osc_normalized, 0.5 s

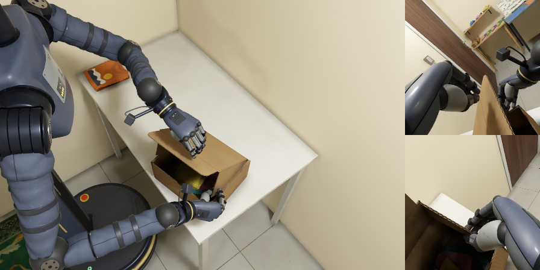R 523 -279 944, 49 73 -49, 75 -63 -19, 0, tips 16 35 125, 21 50 124, 5 51 124, -13 61 121, -27 49 109. L 460 -218 1121, 28 -34 -90, -41 80 -43, 0, tips 14 -44 124, 21 -54 126, 4 -50 125, -12 -51 121, -27 -53 110. Base. Camera 347 -730 1933, 16 56 -81, 96 -27 0

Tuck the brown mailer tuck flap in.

[0.000, 0.000, 0.000, 0.000, 0.000, 0.000, 1.00, 0.000, 0.000, 0.000, 0.000, 0.000, 0.000, 0.000, 0.000, 0.000, 0.000, 0.000, 0.000, 0.000, 0.000, 0.000, -0.056, -0.091, -0.035, -0.005, 0.004, 0.024, 1.00, 0.000, 0.000, 0.000, 0.000, 0.000, 0.000, 0.000, 0.000, 0.000, 0.000, 0.000, 0.000, 0.000, 0.000, 0.000, 0.000, 0.000, 0.000]
